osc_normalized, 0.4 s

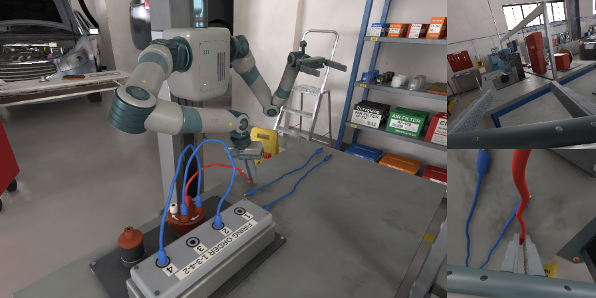R 468 -185 27, 12 30 -95, -96 -20 -19, 11. L 553 270 379, 85 -52 -7, -52 -85 -10, 128. Base. Camera 913 -937 573, -55 71 -44, 79 62 1

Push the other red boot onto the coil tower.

[-0.003, -0.145, 0.230, -0.072, -0.083, 0.161, 1.00, 0.000, 0.000, 0.000, 0.000, 0.000, 0.000, -1.00, 0.000, 0.000, 0.000]
